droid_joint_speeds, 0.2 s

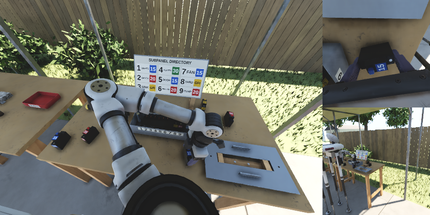R joints -49 102 95 145 83 88 -19, 493 -67 45, -5 19 -98, -97 -25 0, 75. Torso joints 640. Base. Head 10 46. Camera 249 15 583, 69 12 -72, 18 -98 0

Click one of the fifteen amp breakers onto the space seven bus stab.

[0.25, 0.13, -0.37, -0.18, -0.42, 0.13, -0.07, 0.40, 0.000, 0.000, 0.000, 0.00, 0.00, 0.00]
